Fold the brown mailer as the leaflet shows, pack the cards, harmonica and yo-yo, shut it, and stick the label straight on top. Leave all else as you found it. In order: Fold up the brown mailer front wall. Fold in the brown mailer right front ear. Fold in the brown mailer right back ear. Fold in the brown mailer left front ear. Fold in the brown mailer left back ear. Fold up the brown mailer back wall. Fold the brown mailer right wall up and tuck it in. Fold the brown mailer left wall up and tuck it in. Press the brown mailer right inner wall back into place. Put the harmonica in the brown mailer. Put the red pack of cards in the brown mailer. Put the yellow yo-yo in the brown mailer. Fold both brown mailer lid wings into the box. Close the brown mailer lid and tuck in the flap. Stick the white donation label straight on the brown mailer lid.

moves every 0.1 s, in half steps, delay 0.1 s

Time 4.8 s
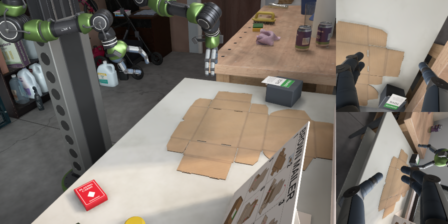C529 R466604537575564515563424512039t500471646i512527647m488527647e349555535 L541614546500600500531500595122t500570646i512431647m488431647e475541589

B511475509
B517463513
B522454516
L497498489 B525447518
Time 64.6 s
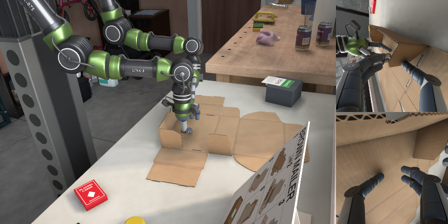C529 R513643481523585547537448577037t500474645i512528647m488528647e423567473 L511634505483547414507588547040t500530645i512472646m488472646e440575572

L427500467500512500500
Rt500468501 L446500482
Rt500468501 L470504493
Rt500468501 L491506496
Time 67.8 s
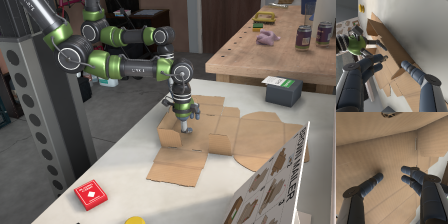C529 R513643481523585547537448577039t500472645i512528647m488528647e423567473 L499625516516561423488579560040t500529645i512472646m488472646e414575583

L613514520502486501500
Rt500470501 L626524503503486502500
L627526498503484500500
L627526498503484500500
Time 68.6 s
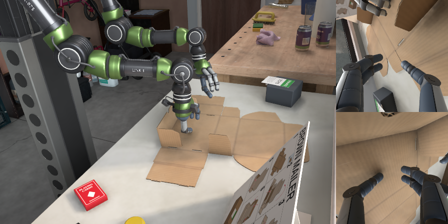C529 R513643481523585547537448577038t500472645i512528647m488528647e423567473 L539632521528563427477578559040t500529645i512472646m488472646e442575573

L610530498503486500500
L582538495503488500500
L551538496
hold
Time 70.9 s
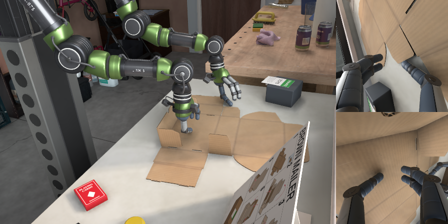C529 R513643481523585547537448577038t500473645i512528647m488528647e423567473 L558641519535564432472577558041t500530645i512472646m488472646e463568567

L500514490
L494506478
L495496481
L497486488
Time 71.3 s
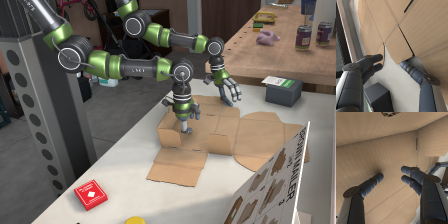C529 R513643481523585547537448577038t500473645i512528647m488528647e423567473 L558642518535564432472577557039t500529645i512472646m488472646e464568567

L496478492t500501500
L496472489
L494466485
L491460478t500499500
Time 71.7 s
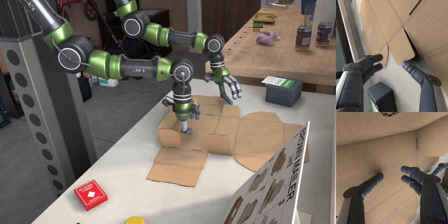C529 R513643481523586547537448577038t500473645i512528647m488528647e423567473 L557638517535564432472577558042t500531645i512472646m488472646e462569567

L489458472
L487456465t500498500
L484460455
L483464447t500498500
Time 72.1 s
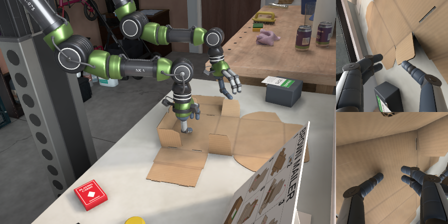C529 R513643481523586546537448577038t500473645i512528647m488528647e423567473 L556630513535564432472577558040t500529645i512472646m488472646e460569566

L480472437
L479480431t500501501
L479492429
L480498430t500503501
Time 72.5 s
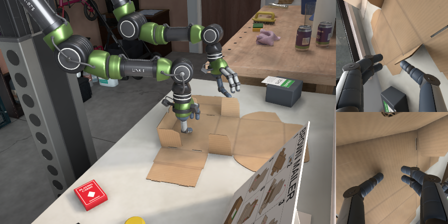C529 R513643481523585547537448577038t500473645i512528647m488528647e423567473 L552626502535564432471577558038t500528645i512472646m488472646e459569563

L481510433
L481520435
L482532441
L484540448t500501500
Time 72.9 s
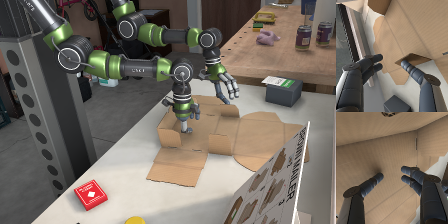C529 R513643481523585547537448577038t500473645i512528647m488528647e423567473 L549628491535564432471577557040t500529646i512472646m488472646e460569559

L487548458
L489552464
L493554472
L495550481
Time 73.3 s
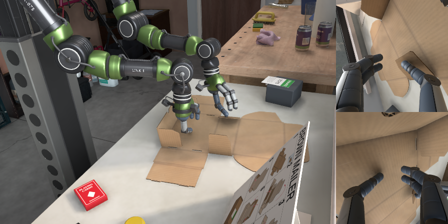C529 R513643481523585547537448577038t500473645i512528647m488528647e423567473 L547636485535564431471577557040t500529646i512472646m488472646e461567556

Rt500469501 L501536488
L506518492
L509510494t500503501
L512508494t500505501
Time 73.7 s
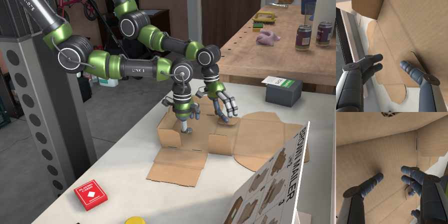C529 R513643481523585547537448577038t500472645i512528647m488528647e423567473 L547640484535564431471577557037t500526645i512472646m488472646e463566555

L512506494
L512506494t500507501
L512506494t500508502
L512500497t500509502
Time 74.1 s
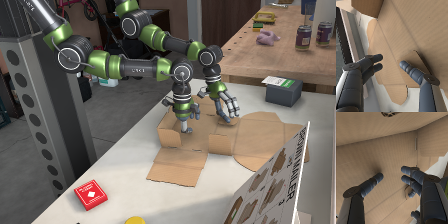C529 R513643481523585547537448577038t500472645i512528647m488528647e423567473 L549640483534564431471577557037t500526644i512472646m488472646e465565554

L514470511
L517438528t500509502
L520422553t500506501
Rt500469502 L522428570
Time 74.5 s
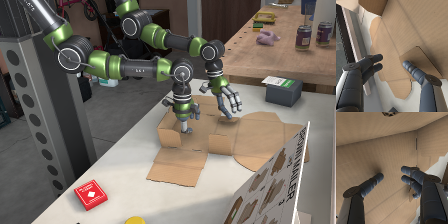C529 R513643481523585547537448577038t500473644i512528647m488528647e423567473 L551634486534564432471577557044t500534646i512472646m488472646e465566555

L527452583t500497499
L529474585501502498500t500495499
L527496561500514493500t500495499
L523510530504526485500
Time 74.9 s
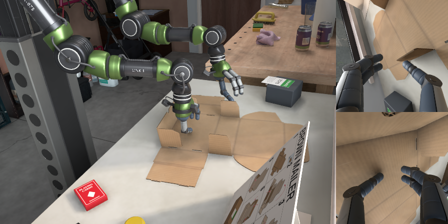C529 R513643481523585547537448577038t500473644i512528647m488528647e423567473 L555626500534564431472577558042t500532646i512472646m488472646e463568561

L518516506505534481500t500498500
L515518496505538476500
L515518494505540476500
L516520492505540476500
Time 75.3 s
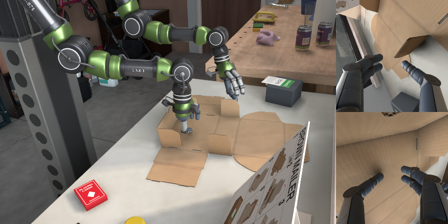C529 R513643481523585547537448577038t500473644i512528647m488528647e423567473 L558628502526562426497577563040t500529646i512472646m488472646e465567562

L518520493505538476500
L516520495504538478500
L518518493504538478500
L518518493504540478500
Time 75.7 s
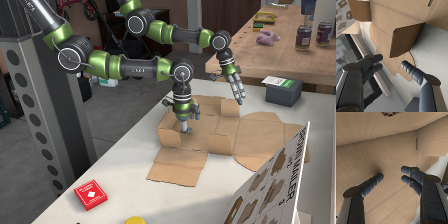C529 R513643481523585547537448577038t500473644i512528647m488528647e423567473 L561631501516561422522575563040t500529646i512472646m488472646e469565561

L515518494505540476500
L515518494504536478500
L511514496504524485500
L507506498502512491500
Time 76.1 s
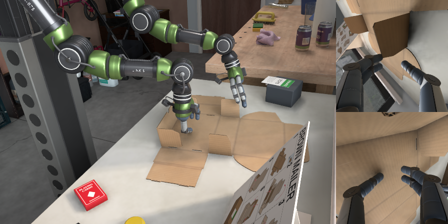C529 R513643481523585547537448577038t500473644i512528647m488528647e423567473 L563634500507561421544569558040t500529646i512472646m488472646e474562560

L501502498
hold
hold
hold
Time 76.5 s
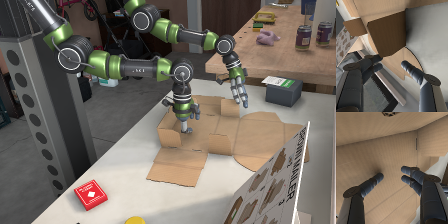C529 R513643481523585547537448577038t500473644i512528647m488528647e423567473 L563634500507561421546568557040t500529646i512472646m488472646e474562560

L484516458
L468524426502500501500
L456508432501500506500
L454480468501500508500
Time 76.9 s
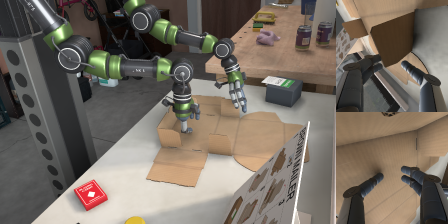C529 R513643481523585547537448577038t500473644i512528647m488528647e423567473 L559637491506562421545568557040t500529646i512472646m488472646e473562557

L452452501499500514500
L445440516499500517500
L433442522500498520500
L423452525500498520500
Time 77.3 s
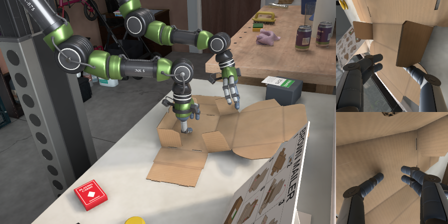C529 R513643481523585547537448577038t500473644i512528647m488528647e423567473 L551627492502562421539572557041t500530646i512472646m488472646e465566560

L417466527500498520500
L413482529500500520500
L415498526500500520500
L425514523501500518500
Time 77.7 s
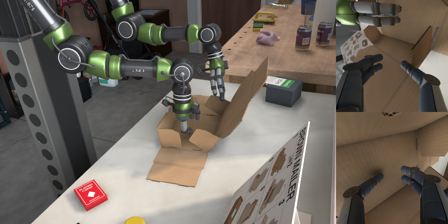C529 R513643481523585547537448577038t500473644i512528647m488528647e423567473 L537622497496562421532575558038t500527645i512472646m488472646e455571565

L448524516502498514500t500502500
L470532510t500503500
L488534503499500504500
R495520496 L494534501t500506501
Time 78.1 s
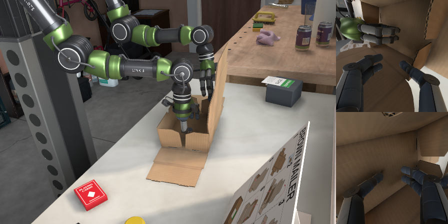C529 R513643481523585547537448577038t500473645i512528647m488528647e423567473 L530625499494562422527576559033t500522644i512472646m488472646e451572566

R495502496 Lt500509502
R494478491 L502522497t500513503
R492452464500508500500 Lt500517503
R491432433500514497500t500479499 L502516497t500520504
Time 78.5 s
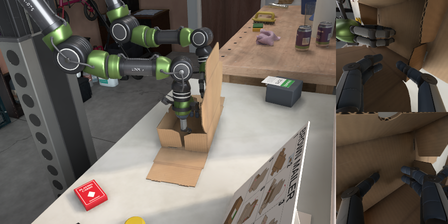C529 R513640481523585547537448577053t500458647i512528647m488528647e422568473 L530627499493562422527576559028t500517642i512472646m488472646e450573567

R492418411499520494500t500500499 Lt500524505
R489418402499522494500t500521500 Lt500526505
R480438394505524494500t500524499 Lt500528505
R471462385512524491500t500519499 Lt500529504
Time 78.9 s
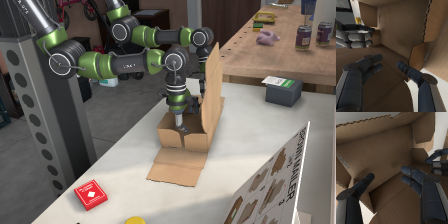C529 R511627466531585543544447572054t500457647i512528647m488528647e418569470 L530626499493562422527576559030t500519643i512472646m488472646e451573566

R465486381516524489500 Lt500531503
R460504377517526488500 Lt500532503
R458518380515528486500 Lt500533503
R454530382515530486500 Lt500534502
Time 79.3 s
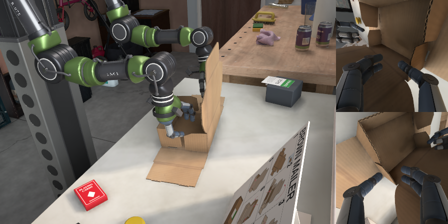C529 R505624445543578545550438560040t500470646i512528647m488528647e412571465 L530626499494562422527576559033t500522644i512472646m488472646e451572566

R453538387514532488500 Lt500534502
R453540387514534488500 Lt500535501
R453542387512534487500 Lt500536501
R454544392511532488500 Lt500536501
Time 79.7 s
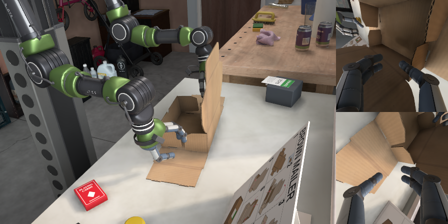C529 R496631423559569542555428542040t500471646i512528647m488528647e405572459 L530625498494563422527576559036t500525644i512472646m488472646e451572566

R464548415509526492500 Lt500536500
R478550443506520495500 Lt500537500
R492538471 Lt500536500
hold
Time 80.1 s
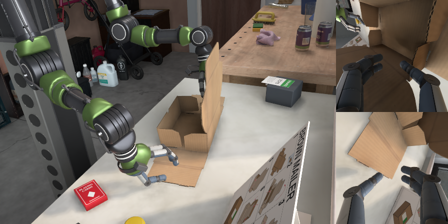C529 R490639411567564537556423531040t500471646i512528647m488528647e404571455 L530625498494563422528576559037t500526645i512472646m488472646e451572566

hold
hold
hold
hold
R504502501500500500500
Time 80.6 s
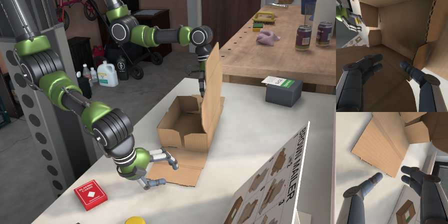C529 R490639410567564537556423531040t500471646i512528647m488528647e404571455 L530625498494563423527576559037t500526645i512472646m488472646e451572566

R506502502
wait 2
R506516505
R508528509
R509526517
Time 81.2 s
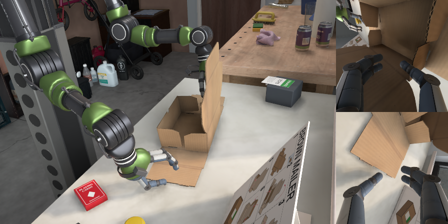C529 R491641411567564537556423531040t500471646i512528647m488528647e405571455 L530625498494563423527576559037t500526645i512472646m488472646e451573566

R512514524
R509498522
R506488515
R503490500t500499500
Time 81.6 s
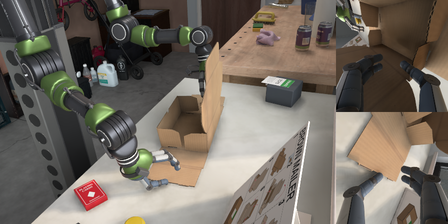C529 R491642413567564536556423531040t500470646i512528647m488528647e404572456 L530625498494563423528576559038t500527645i512472646m488472646e451572566

R500498487
R501510486t500502500
R502516494t500501500
R507514508
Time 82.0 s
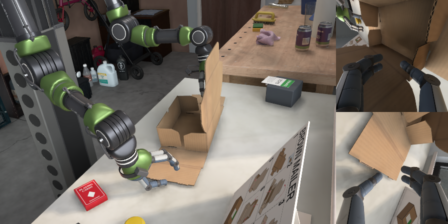C529 R491642412567564537556423531040t500470646i512528647m488528647e404571455 L530625498494563423527576559038t500527645i512472646m488472646e451573566

R510506520
R510492523
R508476519
R508458519
